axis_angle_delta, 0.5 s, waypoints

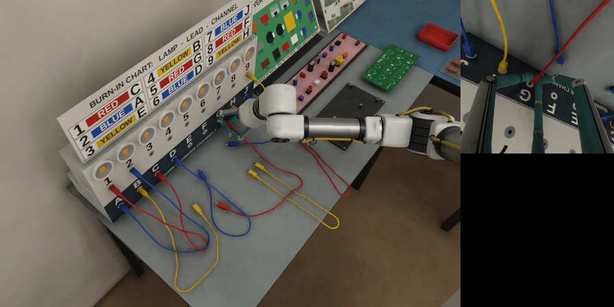R 694 -349 55, 60 -6 -80, 11 99 0, 7, tips 0 -14 198, 3 7 196, -5 6 198. Base. Camera 265 264 957, 32 -48 -82, -82 -57 1

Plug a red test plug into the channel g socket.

position: 1.7 -0.1 0.0; rotation: -0.15 -0.98 -0.13 2.9; gripper: 1.9; thumb: 0.0 2.3 -0.9; index: -1.9 -1.6 -1.1; middle: 2.3 -1.7 -1.3
base: 0.0 0.0 0.0
